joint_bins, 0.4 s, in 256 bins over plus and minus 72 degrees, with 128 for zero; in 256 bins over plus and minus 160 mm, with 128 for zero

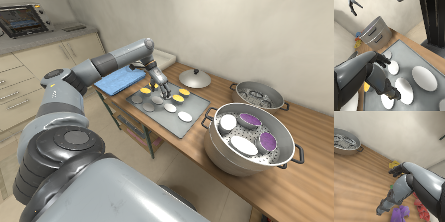R joints 81 138 -63 116 -76 71 -152, 400 -442 309, 1 0 -100, 90 -43 1, 96, tips 17 -13 122, 29 106 123, 6 107 125, -18 107 121. L joints 46 77 -37 90 123 -88 -77, 531 320 86, 0 -3 -100, 18 98 -3, 88, tips 17 6 124, 28 -99 125, 6 -98 125, -13 -40 66. Torso joints 570. Base. Camera 118 38 501, 57 32 -76, 49 -87 0

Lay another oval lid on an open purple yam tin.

128 128 128 128 128 128 128 255 128 128 128 128 128 128 128 128 128 128 128 128 127 125 126 120 126 127 121 233 128 128 128 128 128 128 128 128 128 128 128 128 128 128 128 128
